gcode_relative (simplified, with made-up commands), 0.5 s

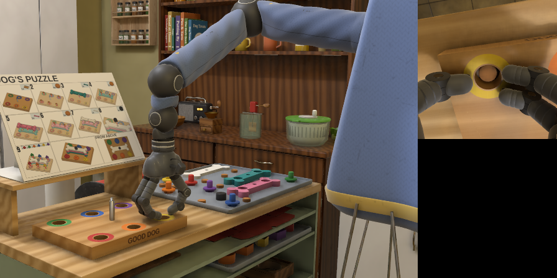R 646 100 918, 0 0 -100, 25 97 0, 31, tips 0 -28 159, 15 26 160, -15 25 160. Base. Camera -244 1116 1338, 58 -80 -15, -81 -59 1

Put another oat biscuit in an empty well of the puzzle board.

G91 G1 X2.2 Y-13.5 Z17.8 A0.0 B0.0 C0.0 S32.5
M100 (thumb) 0.0 0.9 0.0
